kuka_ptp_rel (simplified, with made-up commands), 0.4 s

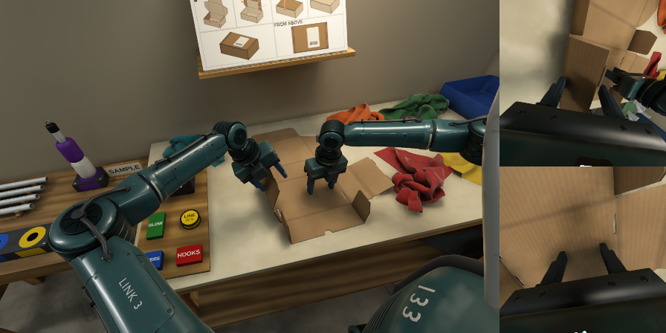R joints 87 18 -100 76 90 -79 55, 520 -67 15, 0 0 -100, 6 -100 0, 62. L joints 93 40 -96 92 110 -63 50, 509 95 109, 4 -47 -88, 5 -88 48, 62. Torso joints 323. Base. Camera 83 212 600, 71 -9 -70, -20 -98 -7

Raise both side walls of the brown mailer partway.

R: PTP_REL {A1 0.02, A2 -0.01, A3 -0.01, A4 0.05, A5 -0.02, A6 -0.01, A7 0.07}
R: GRIP(61.8)
L: PTP_REL {A1 6.01, A2 -5.96, A3 -0.28, A4 -2.28, A5 -1.37, A6 -8.53, A7 6.24}
L: GRIP(61.8)
